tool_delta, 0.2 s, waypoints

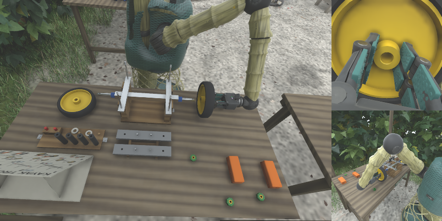R 288 649 538, -100 0 1, 1 0 100, 33. Base. Camera 768, 6 82 57, 100 -8 0

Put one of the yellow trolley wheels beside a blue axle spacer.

R495500511500500500487 B500500500
